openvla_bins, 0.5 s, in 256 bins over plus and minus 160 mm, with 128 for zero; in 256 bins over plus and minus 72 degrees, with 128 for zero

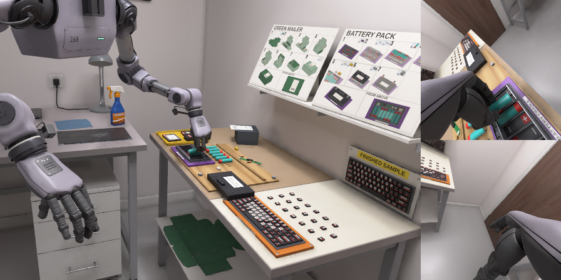R -276 155 676, -6 95 32, 92 17 -34, 96, tips 15 -12 123, 26 105 124, 5 106 125, -16 106 122, -40 102 103. L -54 35 1540, 0 83 55, -40 -51 76, 13, tips 15 -32 124, 22 -60 125, 5 -60 126, -12 -42 56, -28 -39 51. Base. Camera 593, 6 -95 -32

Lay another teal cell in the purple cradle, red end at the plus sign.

128 128 128 128 128 128 255 128 128 128 128 128 128 128 128 128 128 128 128 128 128 128 128 132 129 127 129 129 0 128 128 128 128 128 128 128 128 128 128 128 128 128 128 128 128 128 128
